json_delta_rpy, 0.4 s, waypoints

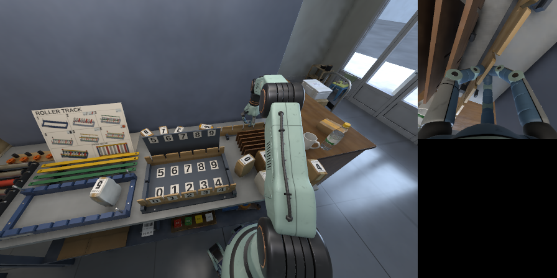R 497 -397 933, -1 0 -100, 93 -36 -1, 4, tips 0 -14 146, 8 5 146, -5 4 146. Base. Head -30 47. Camera 41 170 1528, 58 -34 -74, -51 -86 0

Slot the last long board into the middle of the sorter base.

{"arm": {"position": {"x": 0.0, "y": 0.0, "z": 21.5}, "grip": 0.17, "thumb": {"thumb_x": 0.0, "thumb_y": 26.0, "thumb_z": -16.0}, "index": {"index_x": -29.6, "index_y": -16.7, "index_z": -23.6}, "middle": {"middle_x": 28.0, "middle_y": -17.0, "middle_z": -26.0}}, "base": {"forward": 0.0, "left": 0.2, "turn_left": 0.0}, "head": {"pan": 0.0, "tilt": -0.1}}
